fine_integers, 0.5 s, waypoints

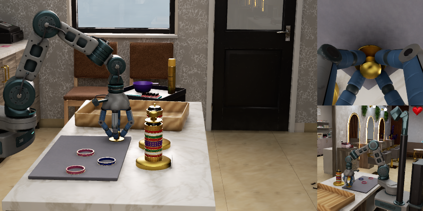R 530 51 931, 0 0 -100, -13 99 0, 27, tips 0 -22 157, 23 0 157, 0 24 158, -23 0 157. Base. Camera 983 -1840 1494, -15 96 -23, 99 15 0
53036,5111,93076,2102,-31338,-22,2699,0,-2220,15721,2310,0,15738,0,2378,15770,-2305,0,15691,0,0,0

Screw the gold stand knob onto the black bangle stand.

53036,5119,94849,4284,-31114,-18,1117,0,-666,14956,52,0,14567,0,59,14558,-76,0,14573,-3,0,2
